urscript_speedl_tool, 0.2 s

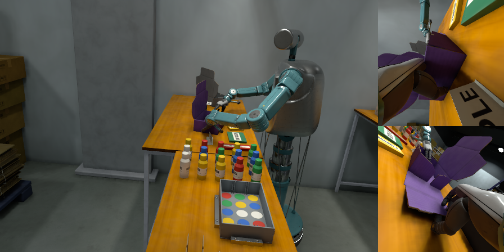R 255 650 2057, -28 93 -24, -70 -36 -61, 16, tips 17 25 106, 17 68 107, 6 44 74. L 129 637 1697, -46 81 37, -30 25 -92, 6, tips 15 -37 123, 21 -57 124, 5 -59 125. Base. Camera 658, 2 34 94, 100 -6 0

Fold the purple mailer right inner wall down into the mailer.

speedl(in_tool([0.029, 0.070, -0.064, 0.09, 0.02, 0.02]), a=5) # right
rq_move(214) # right
set_thumb([0.000, 0.000, 0.000]) # right
set_index([0.000, 0.000, 0.000]) # right
set_middle([0.000, 0.000, 0.000]) # right
speedl(in_tool([0.000, 0.000, 0.000, 0.00, 0.00, 0.00]), a=5) # left
rq_move(255) # left
set_thumb([0.000, 0.000, 0.000]) # left
set_index([0.000, 0.000, 0.000]) # left
set_middle([0.000, 0.000, 0.000]) # left
set_base([0.000, 0.000, 0.00])
